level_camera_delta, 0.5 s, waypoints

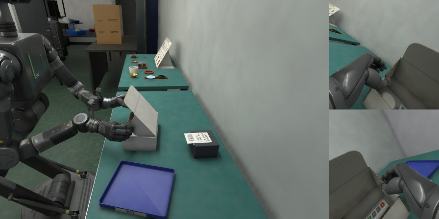R -137 491 711, 91 24 33, 39 -27 -88, 0, tips 17 40 124, 21 56 126, 4 52 125, -12 48 120, -28 51 109. L -146 491 937, 89 26 -37, -43 27 -86, 31, tips 16 -24 124, 21 -70 125, 4 -70 125, -12 -70 122, -28 -72 109. Base. Camera 616, 1 48 88, 100 -3 0

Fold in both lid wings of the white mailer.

R501505503512518501501t496516493i499488496m500496498r500500500l500501500 L468448513517513516543t499522500i500479500m500479500r500478500l501481499 B500500500
